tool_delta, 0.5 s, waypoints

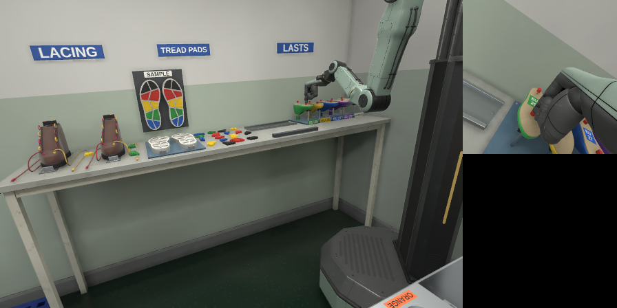R 466 157 1471, -20 95 24, -34 -30 89, 0, tips 28 52 97, 23 57 149, 8 52 90, -13 48 80. Base. Camera 1111, -2 31 95, 100 7 0

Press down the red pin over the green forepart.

R499494516504500500500t500501500i499504502m500500500r500500500 B500500500
